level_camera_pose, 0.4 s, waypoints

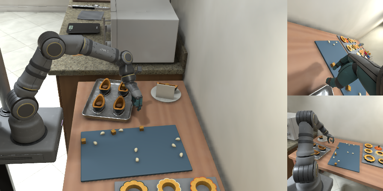R 6 805 1058, 0 100 0, 48 0 -88, 17, tips 13 19 104, 13 60 105, 6 37 62. Base. Camera 1746, 3 58 82, 100 -5 0
R502701514500600500548500412017t500500500i500500500m500500500 B500500500

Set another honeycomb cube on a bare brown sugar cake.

R506705497500600500520500402017
